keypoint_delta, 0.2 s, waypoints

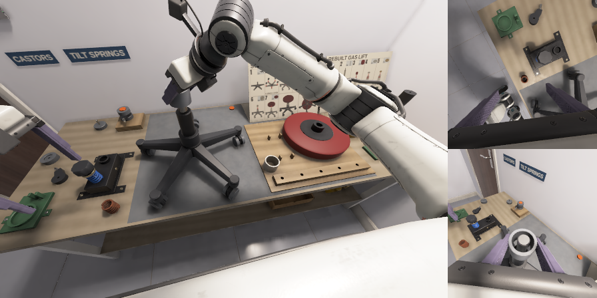R -137 232 408, -58 68 45, 61 0 79, 65. L -411 321 173, 0 100 0, 11 0 99, 128. Base. Head -12 50. Camera 559, 0 77 64, 100 0 0

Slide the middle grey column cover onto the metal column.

R500526500507500508494500492 L500500500 B500500500 E501500
